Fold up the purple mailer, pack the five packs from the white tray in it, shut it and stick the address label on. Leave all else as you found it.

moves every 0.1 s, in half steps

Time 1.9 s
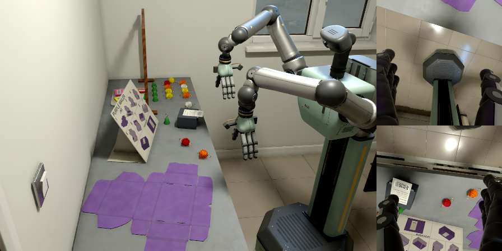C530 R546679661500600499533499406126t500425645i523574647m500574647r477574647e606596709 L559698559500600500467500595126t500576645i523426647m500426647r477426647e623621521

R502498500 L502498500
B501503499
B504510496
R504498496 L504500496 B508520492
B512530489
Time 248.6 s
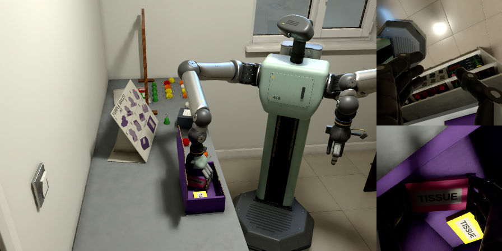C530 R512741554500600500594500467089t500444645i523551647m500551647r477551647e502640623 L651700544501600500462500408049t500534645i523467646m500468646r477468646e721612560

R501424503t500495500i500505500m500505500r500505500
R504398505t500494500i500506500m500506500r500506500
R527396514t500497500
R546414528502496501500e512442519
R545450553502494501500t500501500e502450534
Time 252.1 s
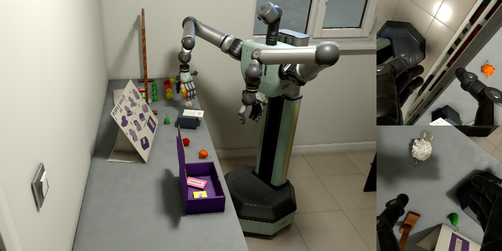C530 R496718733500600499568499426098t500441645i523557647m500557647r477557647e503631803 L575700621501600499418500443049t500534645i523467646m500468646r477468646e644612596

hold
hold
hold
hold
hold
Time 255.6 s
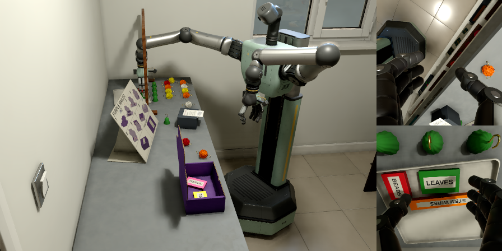C530 R425732786500600500521500402088t500446645i523552647m500552647r477552647e497646798 L575700620500600499418500442049t500534645i523467646m500468646r477468646e644612596

R504498498
hold
hold
hold
R508514502500502500500t500502500i500498500m500498500r500498500
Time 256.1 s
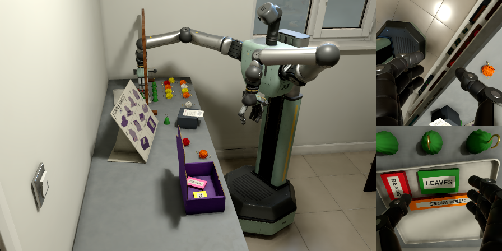C530 R425732786500600500521500402088t500446645i523552647m500552647r477552647e497646798 L575700620500600499418500442049t500534645i523467646m500468646r477468646e644612596

R510530502500504500500t500506500
R508534504500504500500t500502500i500499500m500499500r500499500
R506528502t500503500i500499500m500499500r500499500
R506522500t500507500i500496500m500497500r500496500
R504518498t500512500i500494500m500494500r500494500
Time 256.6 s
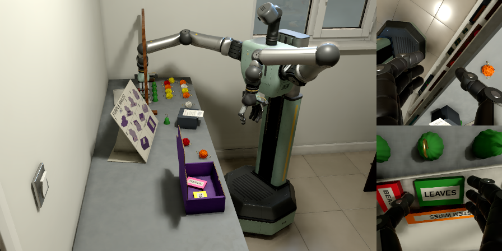C530 R427741787500600500519500402080t500452645i523549647m500549647r477549647e497650799 L575700620500600499418500442049t500534645i523467646m500468646r477468646e644612596

R502512500t500498500i500501500m500500499r500500499
R502510500i500502500m500502500r500502500
Rt500492499i500503500m500503500r500503500
hold
Rt500498500
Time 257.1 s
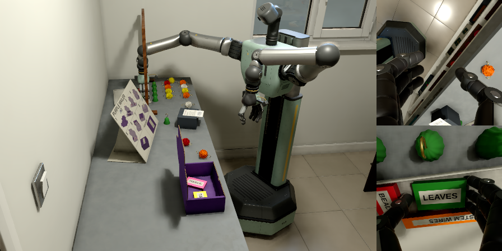C530 R427743787500600500519500402085t500448645i523550647m500550647r477550646e497651799 L575700620500600499418500442049t500534645i523467646m500468646r477468646e644612596

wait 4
R504496500
hold
hold
hold
Rt500504500i500497500m500496500r500496500
Rt500506500i500495500m500495500r500495500
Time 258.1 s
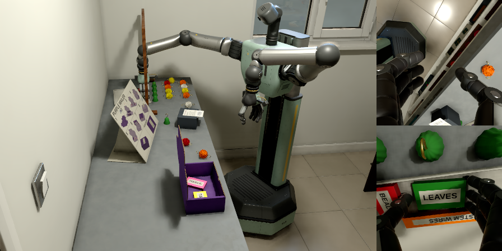C530 R427743787500600500519500402085t500448645i523550647m500550647r477550646e497651799 L575700620500600499418500442049t500534645i523467646m500468646r477468646e644612596

R504498500m500495500r500495500
Ri500495500m500495500r500495500
Rt500498500i500499500m500499500r500499500
Rt500503500i500498500m500498500r500498500
R502498500t500509500i500496500m500496500r500496500
Rt500514499i500494500m500494500r500494500
hold
Rt500514499i500492500m500491500r500491500
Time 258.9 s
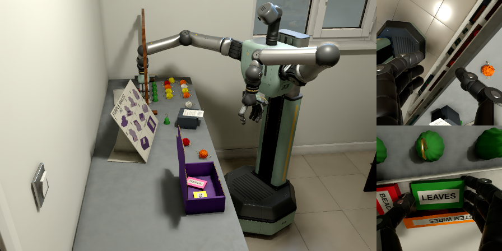C530 R427743787500600500519500402075t500452645i523546647m500546647r477545646e497651799 L575700620500600499418500442049t500534645i523467646m500468646r477468646e644612596

R504496500i500491500
R504492500
R502482500
R502472500
R504464498
